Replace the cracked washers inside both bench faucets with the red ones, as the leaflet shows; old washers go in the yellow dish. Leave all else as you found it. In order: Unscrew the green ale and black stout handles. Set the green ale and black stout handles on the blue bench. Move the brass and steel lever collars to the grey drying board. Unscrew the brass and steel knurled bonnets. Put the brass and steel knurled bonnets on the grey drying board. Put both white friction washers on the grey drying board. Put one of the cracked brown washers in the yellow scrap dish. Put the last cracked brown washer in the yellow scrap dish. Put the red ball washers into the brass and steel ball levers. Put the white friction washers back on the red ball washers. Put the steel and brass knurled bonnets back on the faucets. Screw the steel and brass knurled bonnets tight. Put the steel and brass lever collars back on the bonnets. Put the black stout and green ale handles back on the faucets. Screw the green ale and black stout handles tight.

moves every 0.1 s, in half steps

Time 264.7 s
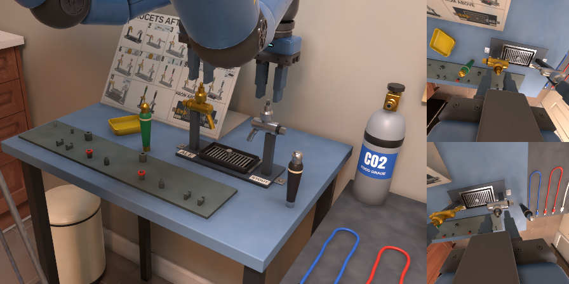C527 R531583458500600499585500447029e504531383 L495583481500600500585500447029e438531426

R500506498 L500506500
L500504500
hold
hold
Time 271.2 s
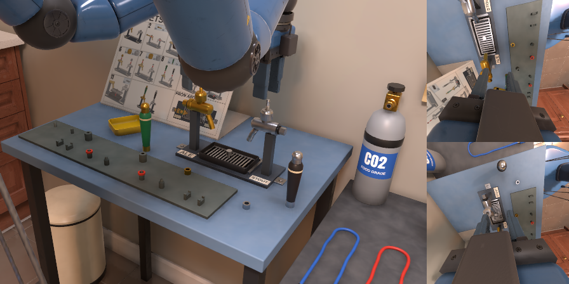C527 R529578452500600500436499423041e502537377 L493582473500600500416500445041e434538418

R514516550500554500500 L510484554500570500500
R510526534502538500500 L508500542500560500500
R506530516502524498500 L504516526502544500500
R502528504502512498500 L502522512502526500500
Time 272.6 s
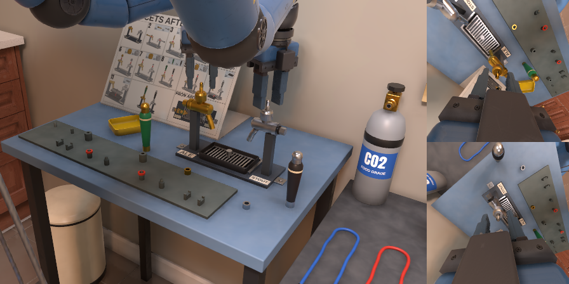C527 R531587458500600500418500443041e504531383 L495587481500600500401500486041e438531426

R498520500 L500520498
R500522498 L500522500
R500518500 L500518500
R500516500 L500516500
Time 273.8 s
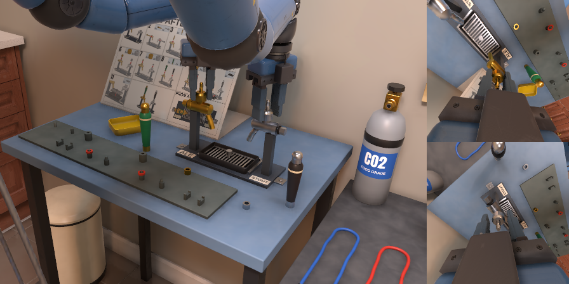C527 R531594458500600500418500443037e504532383 L495594481500600500401500486026e438531425

hold
hold
hold
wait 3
R500500500500454500500 L500500500500454498500
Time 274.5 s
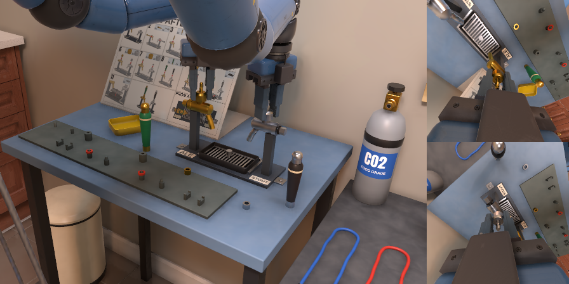C527 R531594458500600500420500439026e504532383 L495594481500600500402500481026e438531425

R500500500500406500500 L500500500500406498500
R500500500500390500500 L500500500500390500500
R500500500500390500500 L500500500500388500500
R500500500500390500500 L498500500500390500500
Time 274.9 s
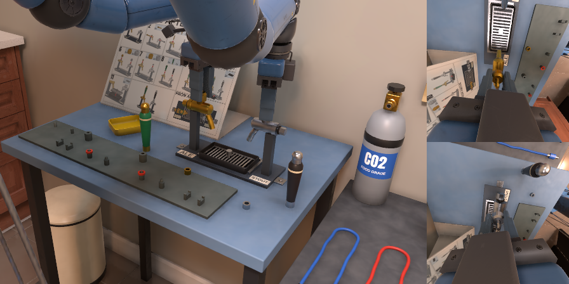C527 R531594458500600500491500400026e504531383 L495594481500600500448500415026e438531425

R500500500500388500500 L498500500500390500500
R500500500500388500500 L498500500500388500500
R500500500500390500500 L498500500500388498500
R500500500500390500500 L498500500500390498500
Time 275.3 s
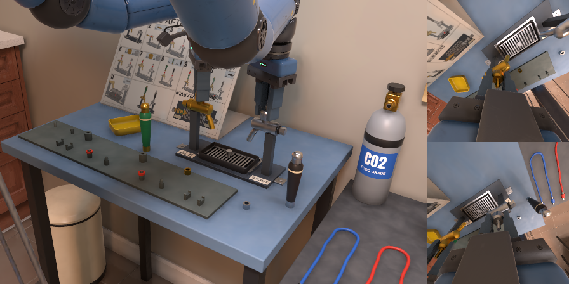C527 R531594458500600500569500427026e504531383 L495594481500600500530500405026e438531426

R500500500500388500500 L498500498500388500500
R500500500500388500500 L498500498500388500500
R500500500500388500500 L498500498500390500500
R500500500500390500500 L498500498500390500500
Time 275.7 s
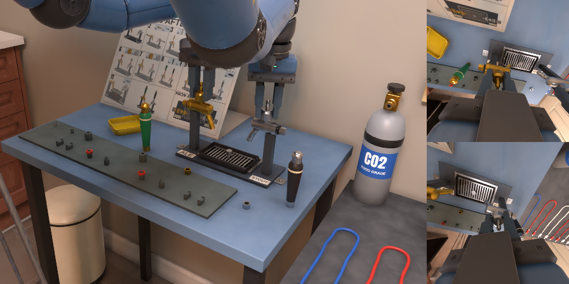C527 R531594458500600500600500504026e504531383 L495593482500600501591500459026e438531426

R500500500500390500500 L498500498500388500500
R500500500500388500500 L500500498500388500500
R500500500500388500500 L500500496500390500500
R500500500500390500500 L500500498500390500500
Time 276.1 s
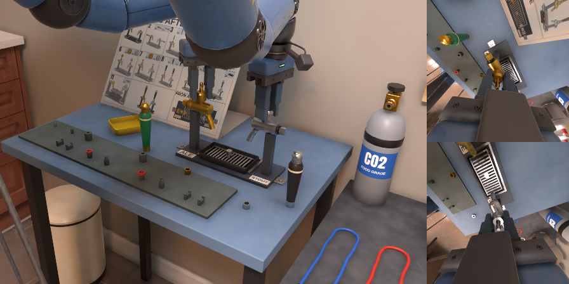C527 R531593458500600500563500578026e504532383 L495593482500600500591500542026e438531426

R500500500500390500500 L500500498500388500500
R500500500500388500500 L500500498500388500500
R500500500500388500500 L502500498500390498500
R500500500500390500500 L502500498500390498500
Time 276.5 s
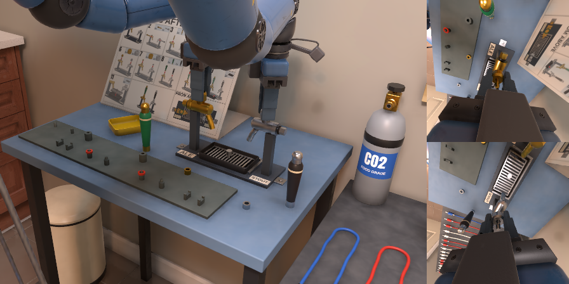C527 R531593458500600500483500599026e504532383 L495593481500600500529500596026e438531426

R500500500500390500500 L502500498500388500500
R500500500500388500500 L502500498500388500500
R500500500500396500510 L502500500500398498511
R500500500500436500500 L502500500500436498500
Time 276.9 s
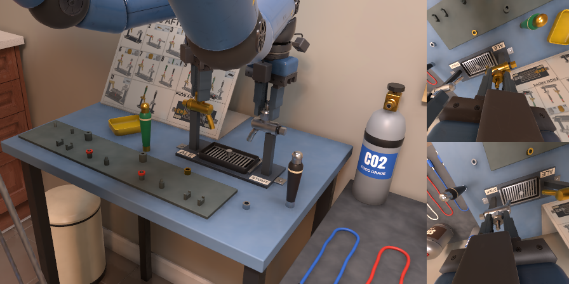C527 R531593458500600500419500558026e504532383 L495593481500600500453500588026e438531426

R500500500500478500500
hold
L500500500500500500500
hold
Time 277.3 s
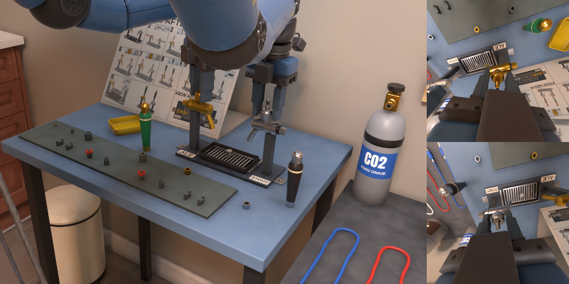C527 R531594458500600500416500555036e504532383 L495594481500600500449500586037e438531426

R500498500500508500500 L500498500500508500500
R500498500500550500500 L500498500500550500500
R500498500500594500500 L500498500500594500500
R500500500500612500500 L500500498500612500500
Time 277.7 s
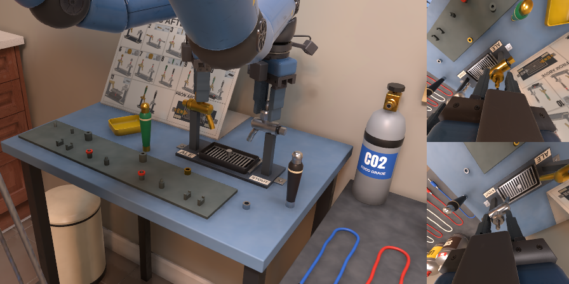C527 R531593458500600500451500587036e504532383 L495593481500600500495500600037e438531426

R500500500500616500500 L500500498500616500500
R498500498500618500500 L498500500500618500500
R498498498500616500500 L500498500500616500500
R500498500500616500500 L500498500500616500500
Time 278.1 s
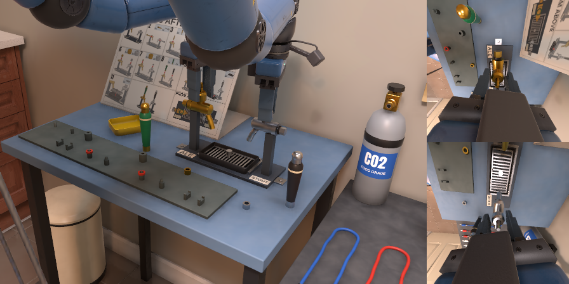C527 R531593458500600500538500593036e504532383 L495593481500600500575500566037e438531426

R500498500500616500500 L500500500500616500500
R500500500500616500500 L500500500500616500500
R500500500500616500500 L500500498500616500500
R500500500500616500500 L500500498500616500500
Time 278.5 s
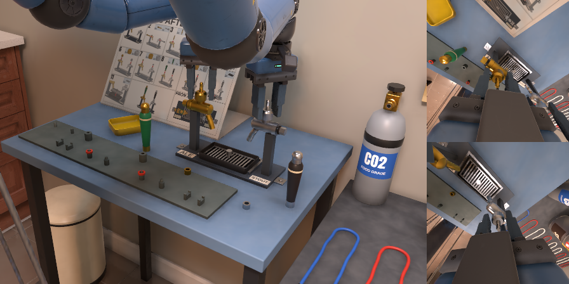C527 R531593459500600500596500529036e504532383 L495593481500600500599500484037e438531425

R500500498500618500500 L498498500500618500500
R500498498500618500500 L498498500500618500500
R500498498500616500500 L500500500500616500500
R500500500502616500500 L500500500500616500500
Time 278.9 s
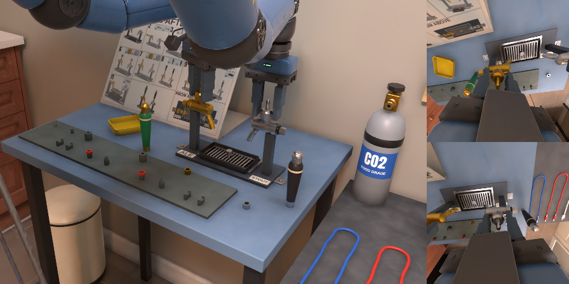C527 R531593458500600500583500444036e504531383 L495593481500600500549500413037e437531425

R500500500502616500500 L500498500500616500500
R500500500500616502500 L500498498500616500500
R500498500500616502500 L500500498500616500500
R498498500500618500500 L500500500500618500500
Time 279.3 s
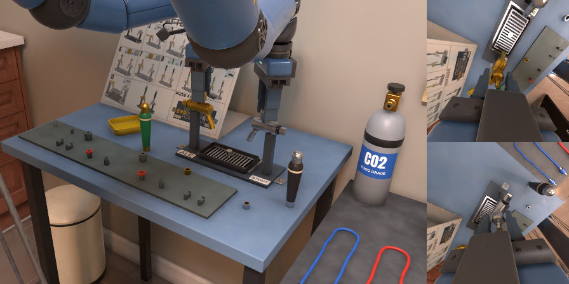C527 R531593458500600500508500400036e504531383 L495593481500600500463500407037e437531425

R498500498500616500500 L500498500500616500500
R500500500500616500500 L500498500502616500500
R500500500500616500500 L500500500502616500500
R500498500500616500500 L500500500500616500500
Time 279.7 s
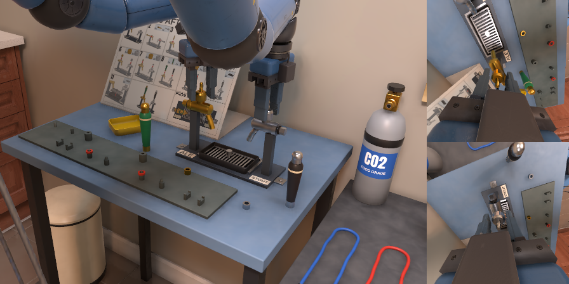C527 R531593458500600500428500431036e504531383 L495593481500600500405500470037e437531425

R500500498500618500500 L500500500500618500500
R500500500500618500500 L498500500500618500500
R500500500500608500464 L498500498500608500464
R498498500500566500500 L500498498500566500500
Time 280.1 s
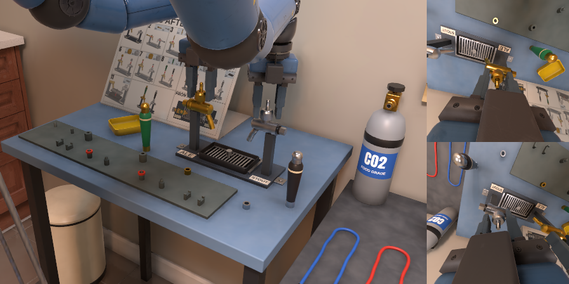C527 R531593458500600500400500506036e504531383 L495593481500600500413500549037e437531425

R498498500500522500500 L500498500500522500500
R500498500500504500500 L500498500500504500500
hold
hold
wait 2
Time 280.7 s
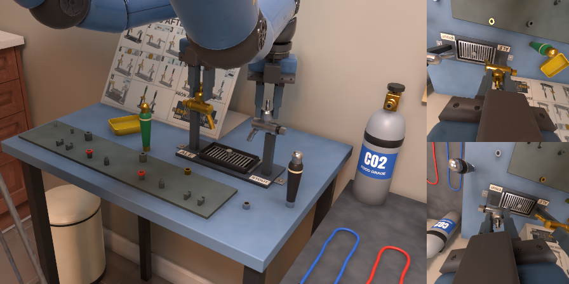C527 R531593459500600500401500510026e504531383 L495593481500600500415500553026e438531426

R500500500500450500500 L500500500500450500500
R500500500500400500500 L500500500500400500500
R500500500500386500500 L500500500500386500500
R500500500500384500500 L500500500500384500500
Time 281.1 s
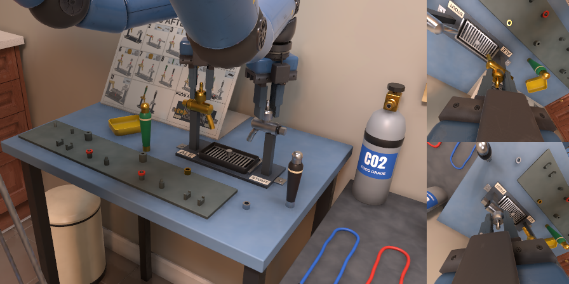C527 R531593458500600500412500453026e504531383 L495593481500600500400500497026e438531426

R500500500500382500500 L500500500500384500500
R500500500500384500500 L500500500500384500500
R500500500500384500500 L500500498500382500500
R500500500500384500500 L500500498500382500500
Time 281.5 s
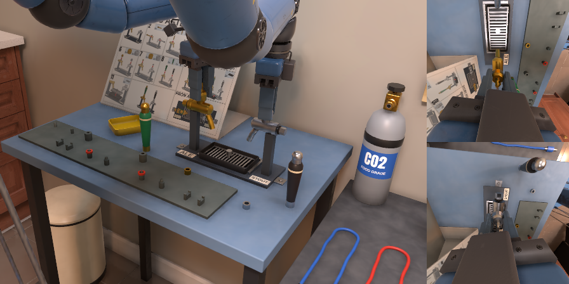C527 R531593458500600500482500402026e504531383 L495593481500600500440500420026e437531425

R500500500500384500500 L500500498500384500500
R500500500500382500500 L500500500500384500500
R500500500500382500500 L500500500500384500500
R500500500500384500500 L500500500500384500500
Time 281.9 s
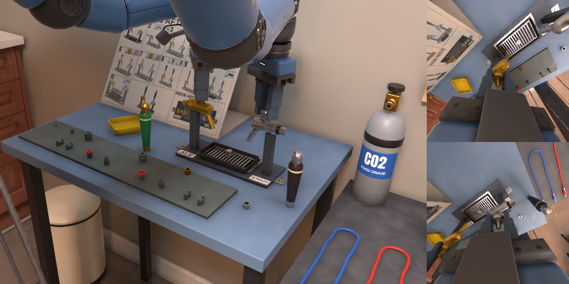C527 R531593458500600500565500424026e504531383 L495593481500600500524500403026e438531425

R500500500500384500500 L500500500500384500500
R500500500500384500500 L500500500500382500500
R500500500500384500500 L500500498500382500500
R500500500500384500500 L500500498500384500500
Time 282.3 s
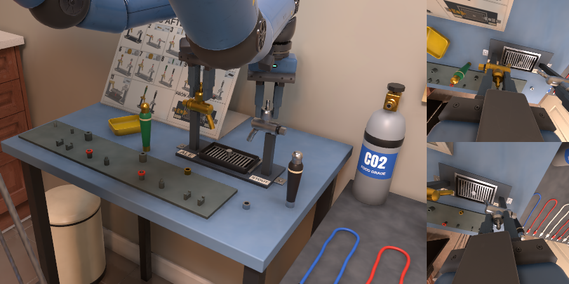C527 R531593458500600500600500503026e504532383 L495593481500600500591500459026e438531425

R500500500500384500500 L500500498500384500500
R500500500500382500500 L500500500500384500500
R500500500500382500500 L500500500500384500500
R500500500500384500500 L500500500500384500500
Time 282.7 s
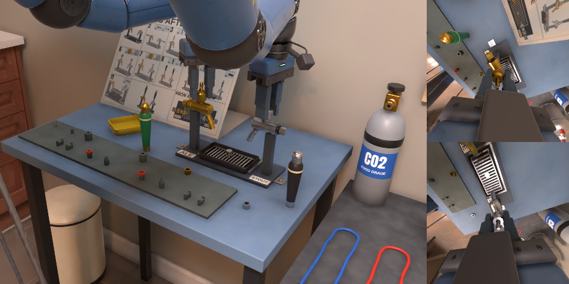C527 R531593458500600500561500580026e504532383 L495593481500600500590500544026e438531426

R498500500500384500500 L500500500500382500500
R498500500500384500500 L500500500500384500500
R498500500500384500500 L500500500500384500500
R498500500500382500500 L500500500500384500500
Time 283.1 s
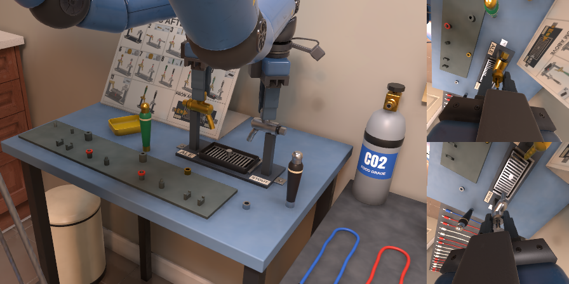C527 R531593458500600500476500597026e504532383 L495593481500600500521500598026e438531426

R498500500500382500500 L500500500500384500500
R498500500500392500510 L500500500500392500511
R500500500500434500500 L500500500500432500500
R500500500500476500500 L500500500500476500500
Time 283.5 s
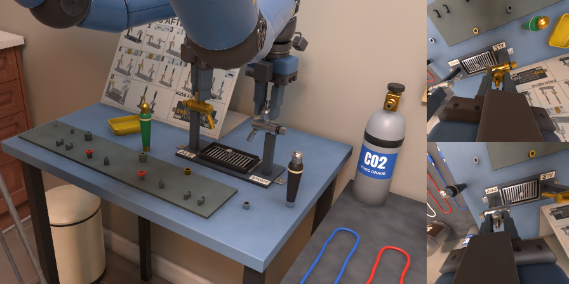C527 R531593458500600500417500556026e504532383 L495593481500600500451500587026e438531426

hold
hold
hold
R500498498500510500500 L500498498500508500500
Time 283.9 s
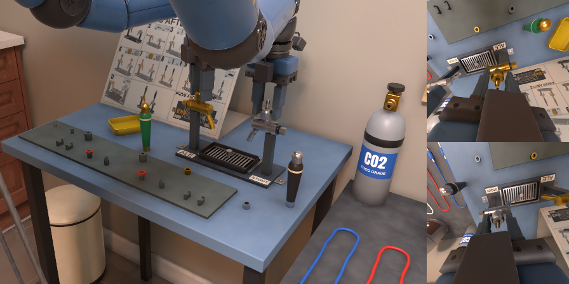C527 R531593459500600500416500555036e504532383 L495593481500600500449500586037e438531426

R500498498500550500500 L500498498500550500500
R500498500500594500500 L500500498500594500500
R500500500500612500500 L500500500500612500500
R498500500500616500500 L500500500500616500500
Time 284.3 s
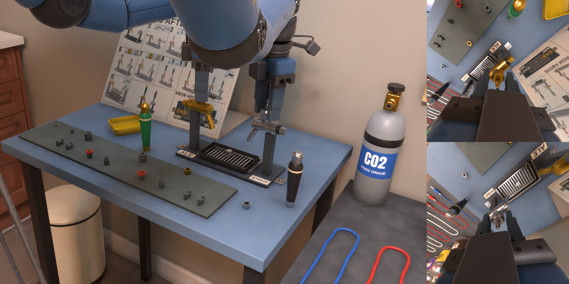C527 R531593458500600500461500592036e504532383 L495593481500600500506500600037e438531426

R498500500500618500500 L498498500500618500500
R500498500500616500500 L498498500500616500500
R500498498500616500500 L500500500500616500500
R500498498500616500500 L500500498500616500500
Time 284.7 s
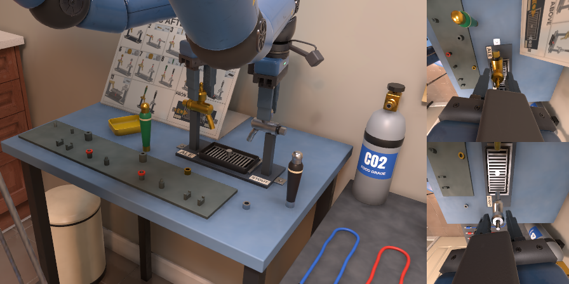C527 R531593458500600500547500588036e504532383 L495593481500600500582500558037e438531426

R500500500500616500500 L500498498500616500500
R500500500500616500500 L500500500500616500500
R500500500500618500500 L500500500500618500500
R500500500500618500500 L500500500500618500500
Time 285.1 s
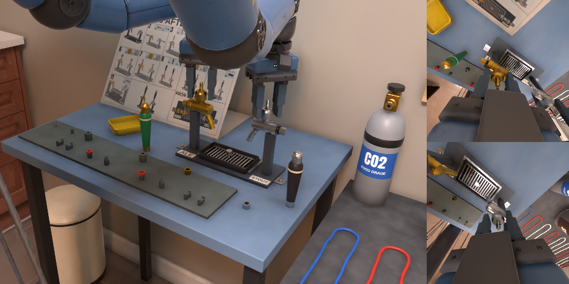C527 R531593458500600500598500518036e504532383 L495593481500600500596500473037e437531425

R500498500500616500500 L500500500500616500500
R498498500500616500500 L500498500500616500500
R498500500500616500500 L498498500500616500500
R500500498500616500500 L498498500500616500500
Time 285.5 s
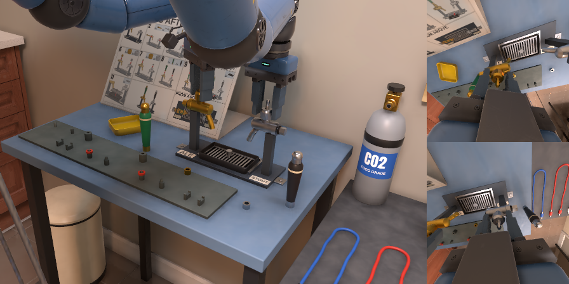C527 R531593459500600500576500435036e504531383 L495593481500600500539500408037e437531425

R500498498502616500500 L500500498500616500500
R500500498502616500500 L500500498500616500500
R500500500500616500500 L500500500500616500500
R500500500500618500500 L500498500500618500500
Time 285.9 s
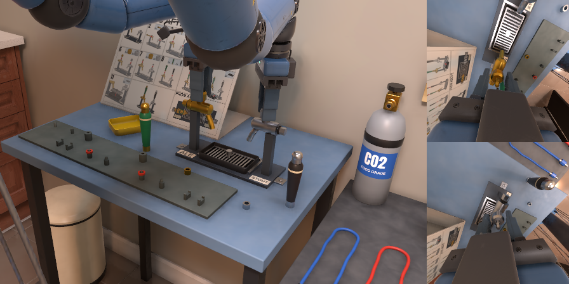C527 R531593458500600500497500400036e504532383 L495593481500600500453500412037e437531426

R500498500500616500500 L500498500502616500500
R500498500500616500500 L500500500502616500500
R500498500500618500500 L500500498500616500500
R500500500502616500500 L500498500500616500500
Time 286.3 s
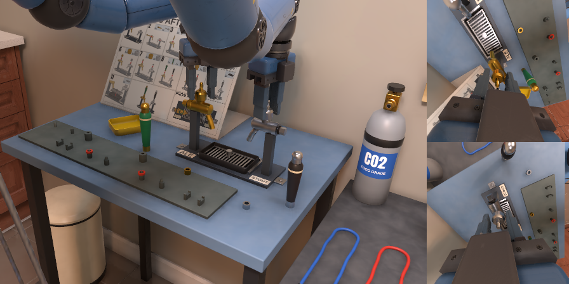C527 R531593459500600500420500440036e504531383 L495593481500600500402500481037e437531425

R500500498502616500500 L500500500500616500500
R498500498500608500464 L500500500500608500464
R500500500500566500500 L500498498500568500500
R500498500500522500500
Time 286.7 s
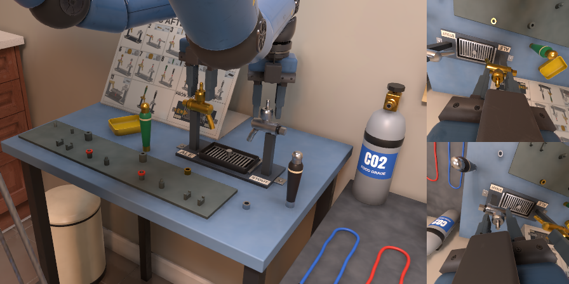C527 R531593458500600500400500508035e504532383 L495593481500600500414500552037e438531426

R500498500500504500500 L498500500
L498500500500500500500
hold
hold
hold
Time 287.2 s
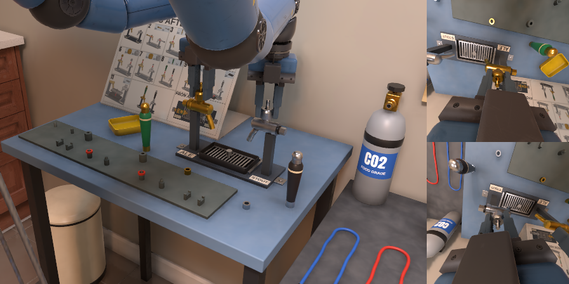C527 R531593458500600500401500510026e504532383 L495593481500600500415500553026e437531426

R500498500500450500500 L500500498500450500500
R500498500500400500500 L500500498500400500500
R500498500500386500500 L500500498500386500500
R500498500500384500500 L500500500500386500500
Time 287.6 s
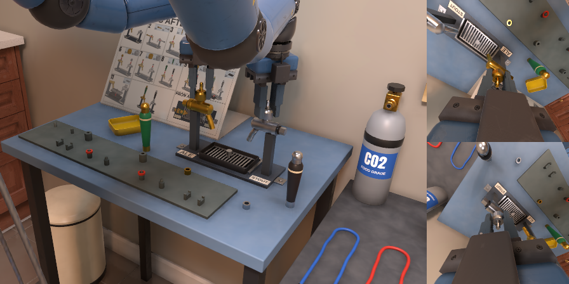C527 R531593458500600500412500453026e504532383 L495593481500600500400500497026e437531425

R500498500500382500500 L500500500500384500500
R500498500500384500500 L500500500500382500500
R500498500500384500500 L500500500500382500500
R500498500500384500500 L500500498500384500500
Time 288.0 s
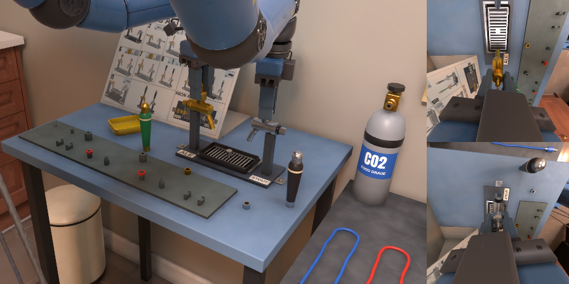C527 R531593458500600500482500402026e504532383 L495593481500600500440500420026e437531426

R500498500500384500500 L500500498500384500500
R500498500500382500500 L500500498500384500500
R500498500500384500500 L500500500500384500500
R500498500500384500500 L500500500500384500500
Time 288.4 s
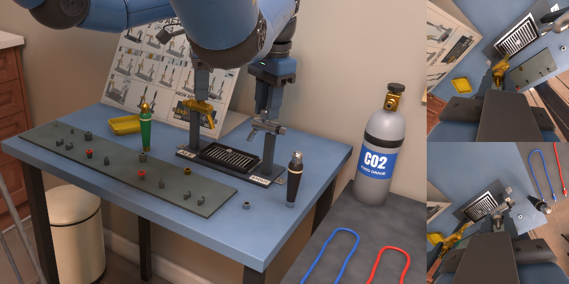C527 R531593458500600500565500424026e504532383 L495593481500600500524500403026e437531425

R500498500500382500500 L500500500500382500500
R500498500500384500500 L500500500500382500500
R500498500500384500500 L500500500500384500500
R500498500500384500500 L500500500500384500500
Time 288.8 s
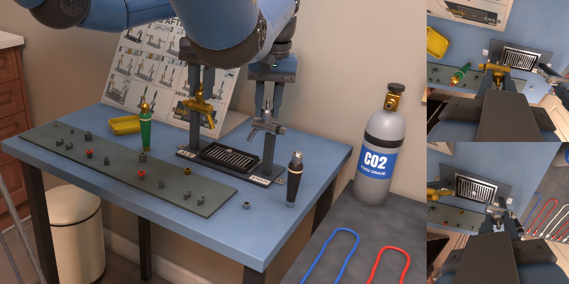C527 R531593458500600500600500503026e504531383 L495593481500600500591500458026e438531425

R500498500500384500500 L500500500500384500500
R500498500500384500500 L500500500500384500500
R500498500500382500500 L500500500500384500500
R500498500500384500500 L500500500500384500500
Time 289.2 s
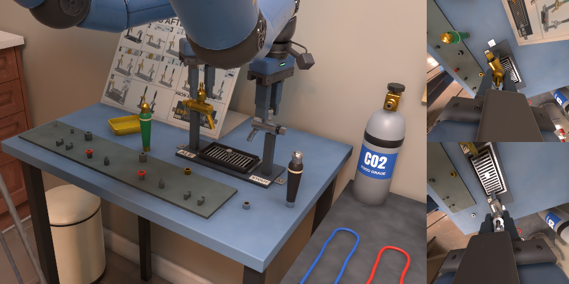C527 R531593458500600500560500580026e504531383 L495593481500600500590500544026e438531426

R500498500500384500500 L500500500500382500500
R500498500500384500500 L500500500500382500500
R500498500500382500500 L500500500500384500500
R500498500500382500500 L500500500500384500500
